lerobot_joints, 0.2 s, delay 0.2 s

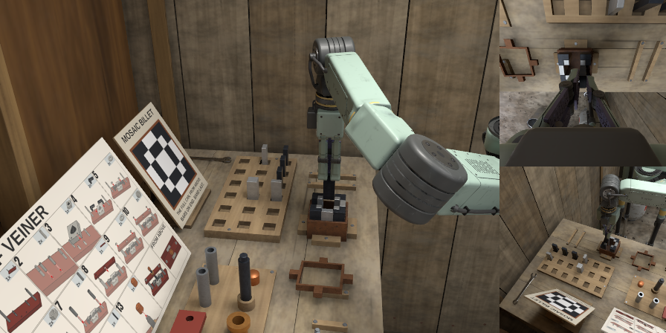R joints -56 110 65 122 59 98 107, 569 -75 139, 0 0 -100, -1 -100 0, 11. Torso joints 558. Base. Camera 541 889 675, 18 -86 -48, -98 -18 -4
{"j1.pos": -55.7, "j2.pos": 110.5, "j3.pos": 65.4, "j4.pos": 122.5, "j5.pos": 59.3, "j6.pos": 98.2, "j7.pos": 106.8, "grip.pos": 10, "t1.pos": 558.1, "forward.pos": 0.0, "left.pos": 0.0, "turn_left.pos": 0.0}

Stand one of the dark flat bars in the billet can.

{"j1.pos": -55.7, "j2.pos": 108.2, "j3.pos": 68.9, "j4.pos": 125.5, "j5.pos": 62.9, "j6.pos": 95.6, "j7.pos": 105.8, "grip.pos": 0, "t1.pos": 558.2, "forward.pos": -0.1, "left.pos": 0.1, "turn_left.pos": 0.0}
